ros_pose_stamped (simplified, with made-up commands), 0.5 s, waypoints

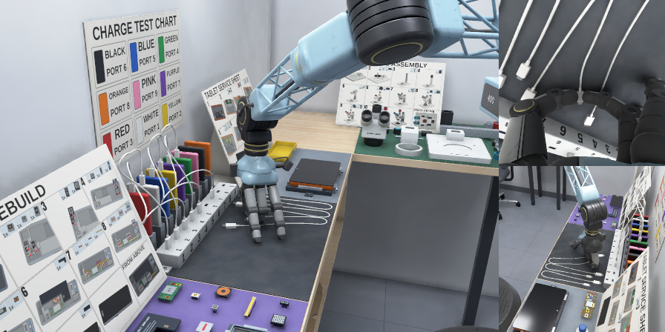R 711 -47 4, 2 7 -100, -40 91 5, 5, tips 0 -18 158, 30 113 166, 0 11 159, -30 111 168. Base. Camera 640 1054 574, 7 -93 -36, -100 -8 1
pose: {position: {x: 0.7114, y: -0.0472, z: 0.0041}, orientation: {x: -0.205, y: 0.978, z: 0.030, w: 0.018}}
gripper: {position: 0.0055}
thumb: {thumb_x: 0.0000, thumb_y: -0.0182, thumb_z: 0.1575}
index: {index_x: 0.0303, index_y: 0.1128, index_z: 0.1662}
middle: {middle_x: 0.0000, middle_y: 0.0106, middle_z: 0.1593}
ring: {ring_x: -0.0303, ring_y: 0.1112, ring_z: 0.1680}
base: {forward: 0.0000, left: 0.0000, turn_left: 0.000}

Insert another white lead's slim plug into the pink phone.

pose: {position: {x: 0.7114, y: -0.0471, z: 0.0081}, orientation: {x: -0.206, y: 0.978, z: 0.029, w: 0.018}}
gripper: {position: 0.0000}
thumb: {thumb_x: 0.0000, thumb_y: -0.0156, thumb_z: 0.1566}
index: {index_x: 0.0303, index_y: 0.1084, index_z: 0.1691}
middle: {middle_x: 0.0000, middle_y: 0.0064, middle_z: 0.1573}
ring: {ring_x: -0.0303, ring_y: 0.1148, ring_z: 0.1648}
